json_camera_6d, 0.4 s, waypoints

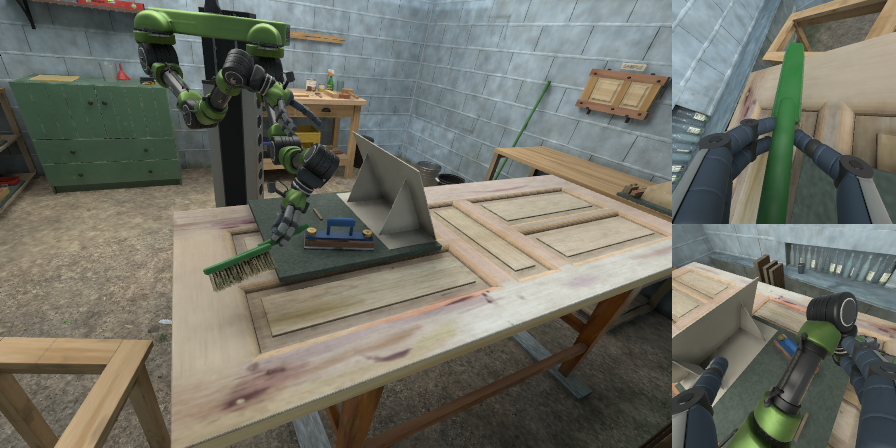R -92 -290 907, 65 76 -2, -49 40 -77, 124, tips 0 -71 146, 12 70 147, -12 70 146. L -152 39 788, -34 86 -37, -54 15 83, 16, tips 0 16 143, 12 -17 146, -12 -17 146. Base. Camera 1373, 10 -86 -51
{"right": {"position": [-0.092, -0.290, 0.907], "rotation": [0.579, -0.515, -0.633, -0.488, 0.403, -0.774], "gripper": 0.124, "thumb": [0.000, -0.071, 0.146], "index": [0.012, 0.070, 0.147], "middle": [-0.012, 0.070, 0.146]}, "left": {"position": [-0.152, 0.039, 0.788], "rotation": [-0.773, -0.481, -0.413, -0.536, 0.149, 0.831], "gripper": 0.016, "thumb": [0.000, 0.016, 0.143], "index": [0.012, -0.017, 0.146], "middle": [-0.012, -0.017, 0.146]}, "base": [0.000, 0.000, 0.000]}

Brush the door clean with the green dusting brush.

{"right": {"position": [-0.092, -0.290, 0.907], "rotation": [0.579, -0.515, -0.632, -0.488, 0.402, -0.775], "gripper": 0.124, "thumb": [0.000, -0.071, 0.146], "index": [0.012, 0.070, 0.146], "middle": [-0.012, 0.070, 0.146]}, "left": {"position": [-0.185, 0.048, 0.790], "rotation": [-0.810, -0.531, -0.248, -0.384, 0.160, 0.910], "gripper": 0.001, "thumb": [0.000, -0.009, 0.132], "index": [0.012, 0.004, 0.137], "middle": [-0.012, 0.008, 0.134]}, "base": [0.000, 0.000, 0.000]}
